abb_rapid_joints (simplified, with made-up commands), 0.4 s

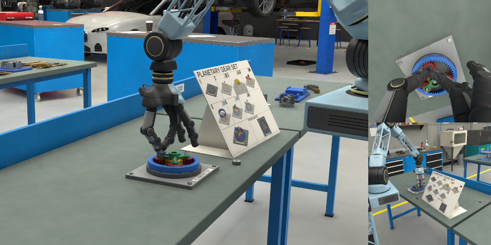R joints -61 39 -34 114 36 37 111, 548 338 944, 0 0 -100, -30 -95 0, 0, tips 0 -12 176, 30 97 175, 0 6 177, -30 97 176. Torso joints 566. Camera -344 1546 1351, 55 -81 -22, -82 -57 3
MoveAbsJ [-61.4,39.3,-33.7,114.4,36.1,37.1,111.3], v10, fine, tool0;
g_MoveTo 0.0;
Set_thumb [0.0,-12.4,175.7];
Set_index [30.3,96.6,175.3];
Set_middle [0.0,6.4,176.5];
Set_ring [-30.3,96.8,175.6];
Set_torso [565.9];

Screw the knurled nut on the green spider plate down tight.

MoveAbsJ [-54.8,36.3,-25.0,114.4,26.2,34.5,82.8], v100, fine, tool0;
g_MoveTo 36.6;
Set_thumb [0.0,-30.9,176.4];
Set_index [30.3,124.2,157.2];
Set_middle [0.0,29.0,178.4];
Set_ring [-30.3,123.7,157.8];
